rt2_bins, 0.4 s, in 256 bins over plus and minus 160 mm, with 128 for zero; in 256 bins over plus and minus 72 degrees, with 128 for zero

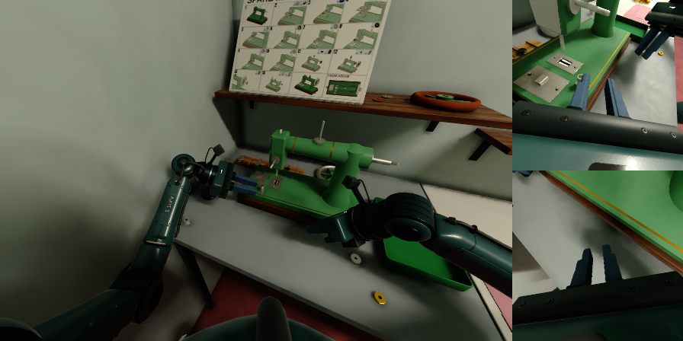R 399 -127 866, 41 48 -78, 52 -82 -23, 18. L 511 44 898, 7 -93 -37, -100 -5 -6, 24. Base. Head 4 36. Camera 116 6 1253, 80 6 -59, 7 -100 0

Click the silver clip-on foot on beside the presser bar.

0 125 125 126 128 129 130 214 147 119 131 129 133 128 198 128 128 128 128 128
